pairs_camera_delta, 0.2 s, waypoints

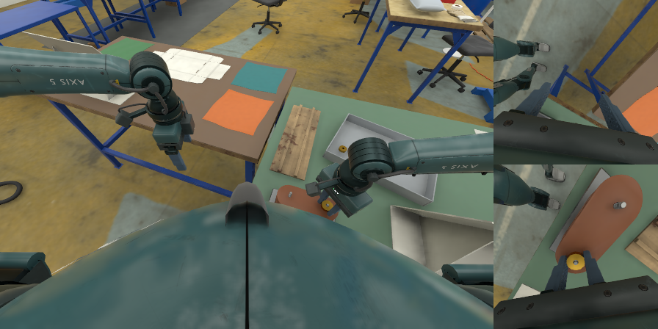R 216 110 503, 0 58 82, -46 -73 51, 28. L -166 -35 496, 0 57 82, -4 -82 57, 86. Base. Head 0 55. Camera 1421, 0 -57 -82

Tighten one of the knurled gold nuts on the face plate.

R: rotation rx=+0.0 ry=+0.2 rz=+0.2 grip=-28 | L: position x=+0 y=+0 z=+0 | base forward=+0 left=+0 turn_left=+0.0 | head pan=+0.0 tilt=-0.1
